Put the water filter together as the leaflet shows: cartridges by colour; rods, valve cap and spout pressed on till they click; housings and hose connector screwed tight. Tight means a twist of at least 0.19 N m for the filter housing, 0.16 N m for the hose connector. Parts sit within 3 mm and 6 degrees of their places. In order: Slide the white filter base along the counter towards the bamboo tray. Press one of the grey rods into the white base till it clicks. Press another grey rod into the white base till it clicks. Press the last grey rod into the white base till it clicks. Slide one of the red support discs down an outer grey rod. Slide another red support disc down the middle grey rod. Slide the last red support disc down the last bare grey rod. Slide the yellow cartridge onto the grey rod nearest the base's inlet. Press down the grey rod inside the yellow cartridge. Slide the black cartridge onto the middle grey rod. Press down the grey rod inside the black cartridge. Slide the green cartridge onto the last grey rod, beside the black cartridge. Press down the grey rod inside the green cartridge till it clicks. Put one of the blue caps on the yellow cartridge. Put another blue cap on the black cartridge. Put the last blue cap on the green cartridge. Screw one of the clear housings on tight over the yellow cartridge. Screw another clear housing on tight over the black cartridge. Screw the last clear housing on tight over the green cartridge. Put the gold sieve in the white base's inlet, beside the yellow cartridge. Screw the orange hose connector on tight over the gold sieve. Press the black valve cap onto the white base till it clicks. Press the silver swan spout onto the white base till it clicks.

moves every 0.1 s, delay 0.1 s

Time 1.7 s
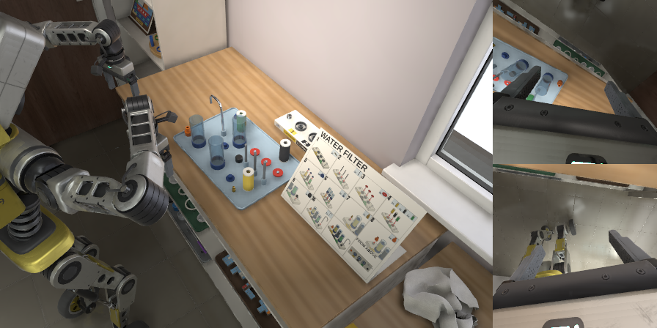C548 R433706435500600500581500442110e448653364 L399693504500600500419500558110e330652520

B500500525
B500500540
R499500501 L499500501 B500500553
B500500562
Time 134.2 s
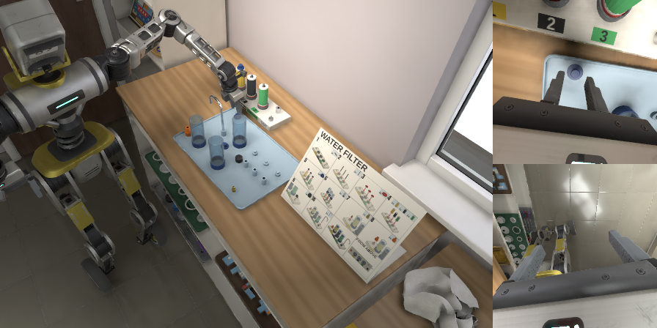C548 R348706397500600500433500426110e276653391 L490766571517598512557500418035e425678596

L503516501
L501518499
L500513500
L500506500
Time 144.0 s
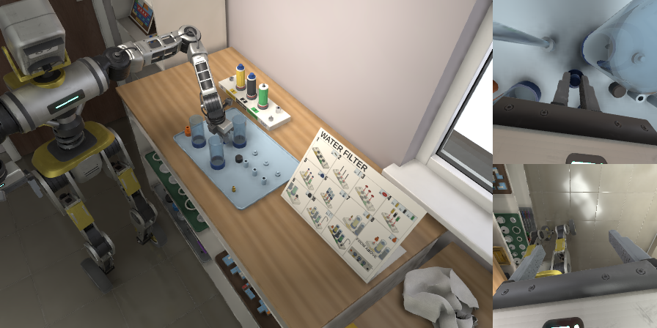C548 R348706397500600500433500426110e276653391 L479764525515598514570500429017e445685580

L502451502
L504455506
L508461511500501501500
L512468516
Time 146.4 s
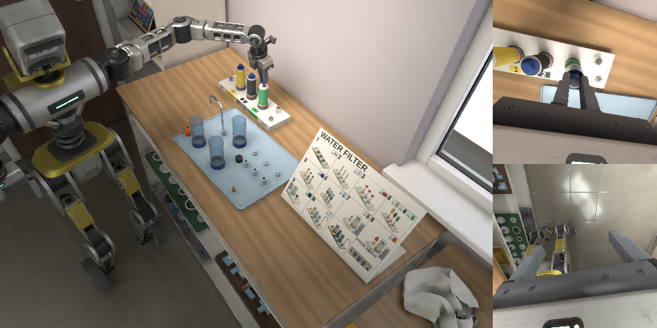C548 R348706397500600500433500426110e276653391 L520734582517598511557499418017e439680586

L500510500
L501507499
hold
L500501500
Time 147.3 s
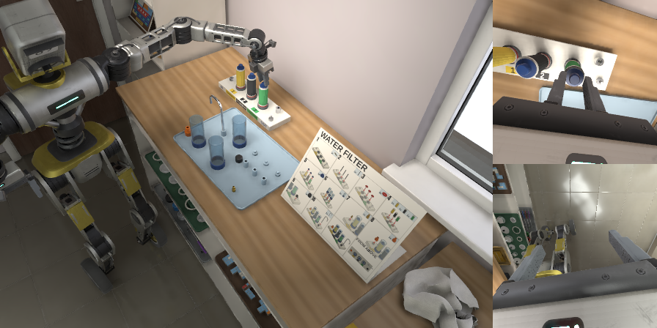C548 R348706397500600500433500426110e276653391 L520738582517598511557500418032e439680586

hold
L500499500
L500496500
L499491499
L494482496500501501503
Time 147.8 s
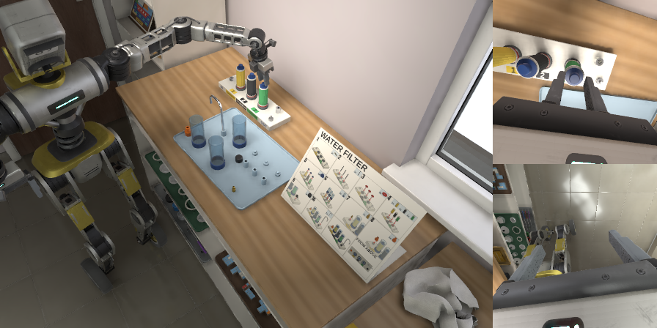C548 R348706397500600500433500426110e276653391 L520737582517598511557500418032e439680586

L488475491500501501511
L475480480499502502500e486498513
L463488471498503503510e479498516
L457492467498503503500e479497515
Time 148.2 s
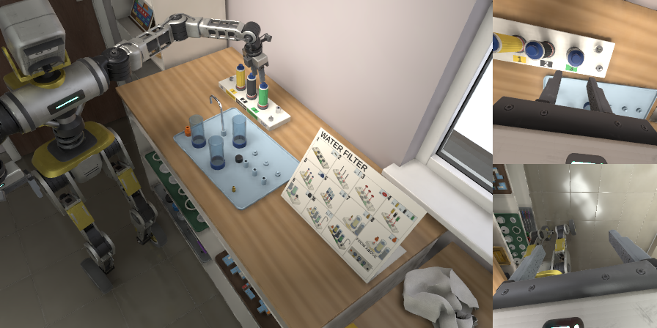C548 R348706397500600500433500426110e276653391 L512728576516598510555500416053e435679589

L456494466498503504508e480497513
L457496466498503504500
L457497467498503504505
L457500467497503504500
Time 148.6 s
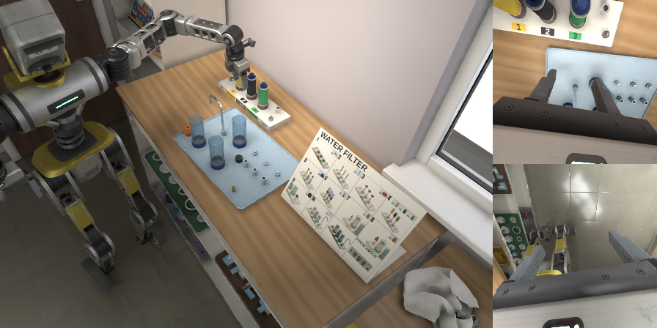C548 R348706397500600500433500426110e276653391 L493725562512599507551500414066e426678595

L458503467497503504504
L458507467498503504500e494503503
L458511467498503504500
L459515468498503504500
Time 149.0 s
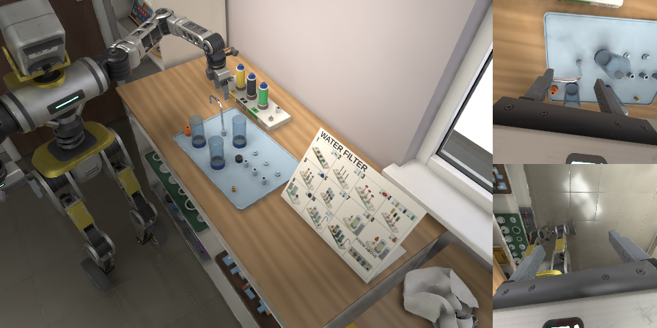C548 R348706397500600500433500426110e276653391 L475727548508600504547500412070e421678598

L459518469498503505500
L462519470498503505500
L465519472498503504500
L473515479498502503500
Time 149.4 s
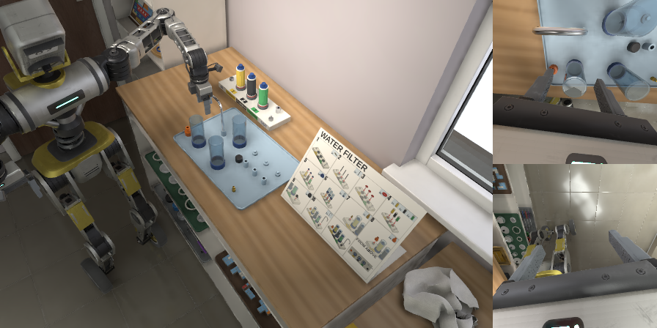C548 R348706397500600500433500426110e276653391 L458735535502600502543501410070e422677597

L482510486
L491505493499501501500
hold
hold
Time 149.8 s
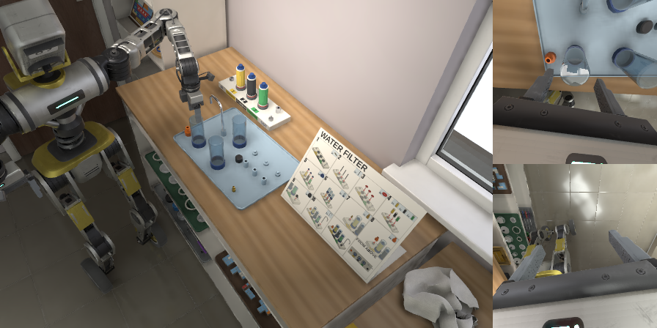C548 R348706397500600500433500426110e276653391 L451738529500600500541500409070e424677596

hold
L500514500
L500528500
L500531500
L501525500e505505498
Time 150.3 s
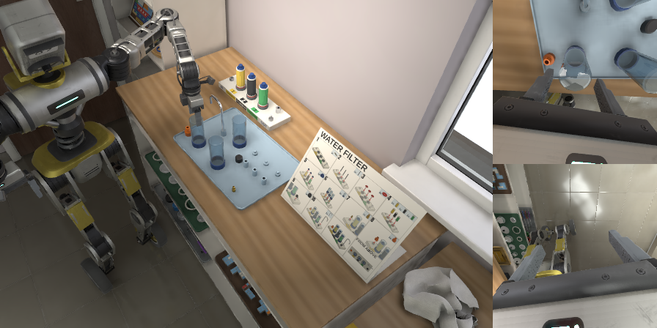C548 R348706397500600500433500426110e276653391 L451744529500600500541500409070e425677596

L501515500e503504499
L500507500
hold
hold
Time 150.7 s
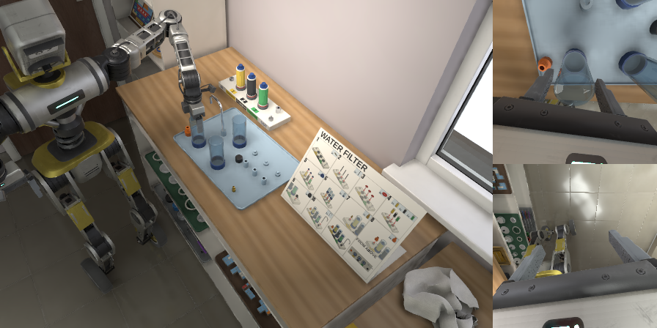C548 R348706397500600500433500426110e276653391 L451752529500600500541500409070e427678595

hold
L501500500500500500475
hold
hold
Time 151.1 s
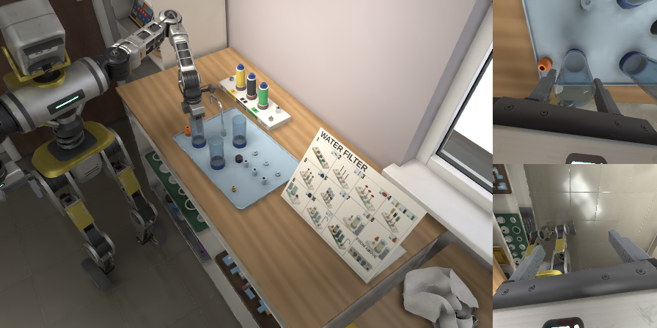C548 R348706397500600500433500426110e276653391 L451752529500600500541500409054e427678595

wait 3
L500496500
L500490501
L499479506
L497469513
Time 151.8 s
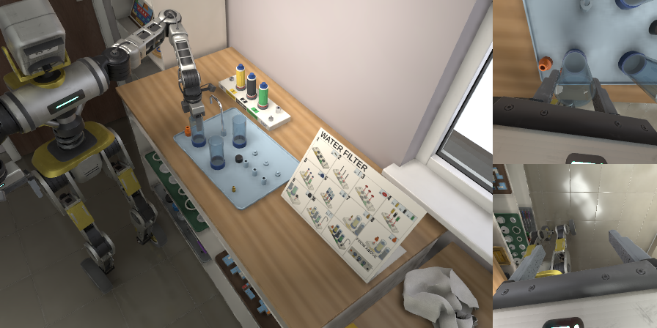C548 R348706397500600500433500426110e276653391 L451750530500600500541500409054e426678595

L495467526
L493471538
L492473544e446497516
L492473544e447500512
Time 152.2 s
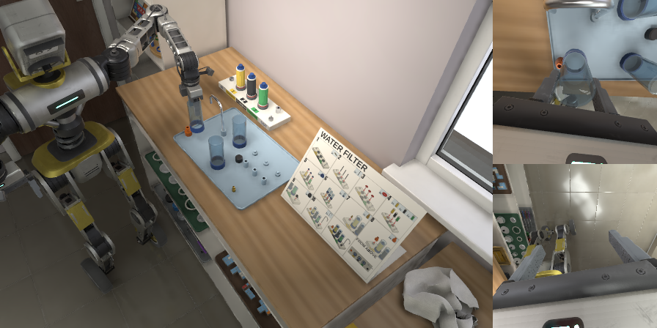C548 R348706397500600500433500426110e276653391 L450737540500600500541500409054e411675601

L495474544e455499506
L499476543e463497503
L504478542e473498501
L509480541e484499500
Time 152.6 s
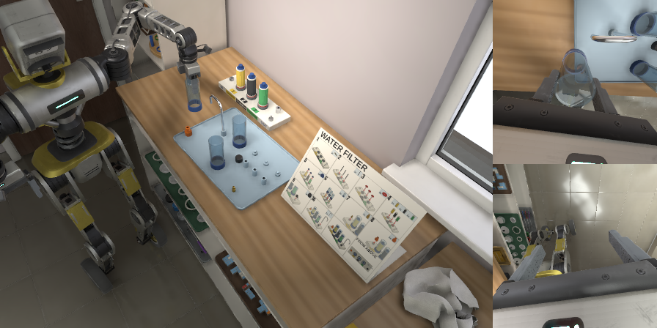C548 R348706397500600500433500426110e276653391 L447726559500600499541500409054e391674605

L515482540e495500500
L520484539
L525487537
L530488536
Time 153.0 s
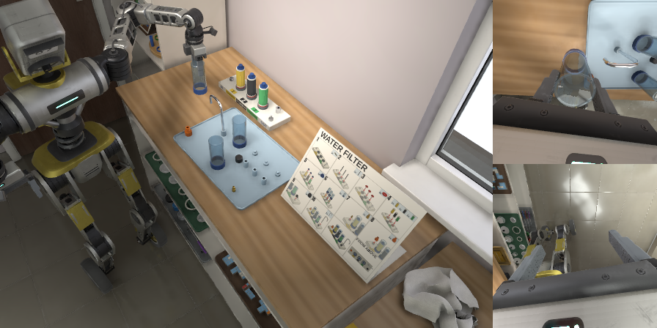C548 R348706397500600500433500426110e276653391 L453718577500600499541500409054e388674605

L535490535
L538491535e528488496
L539492535
L539491535
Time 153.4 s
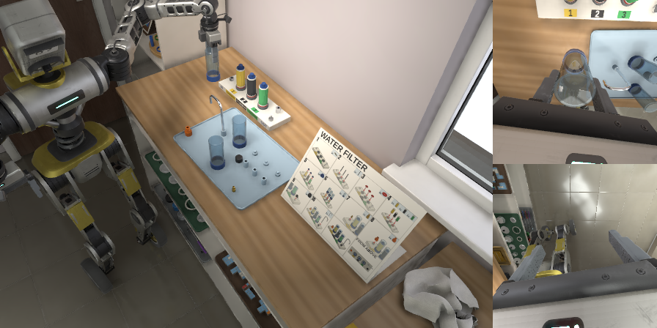C548 R348706397500600500433500426110e276653391 L468713592499600499541499409054e398670604

L540491535
L540492534
L538493533
L533495529
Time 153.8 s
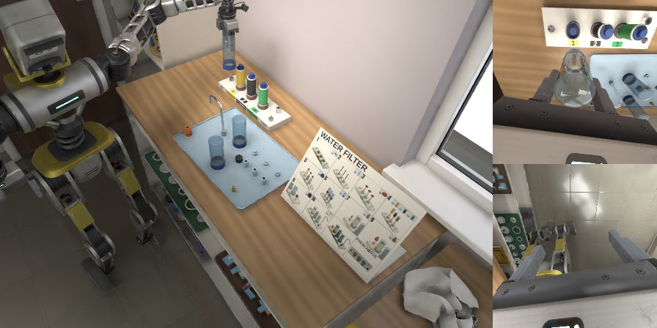C548 R348706397500600500433500426110e276653391 L484709608499600499541499409054e415669599

L521502519
L511509509
hold
hold
